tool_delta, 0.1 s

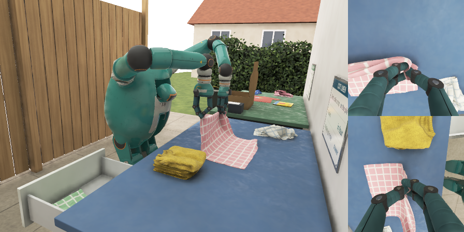R 139 267 1038, 2 100 4, -87 -1 49, 0, tips 0 0 143, 12 -1 145, -12 3 148. L 293 314 1313, 3 100 0, 61 -2 79, 0, tips 0 7 145, 12 -2 147, -12 -4 144. Base. Camera 1290, 1 26 97, 100 -4 0

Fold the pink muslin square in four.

R502526523497501499500t500519488i500485491m500478488 L523496514500501503500t500476486i500521488m500511495 B500500500
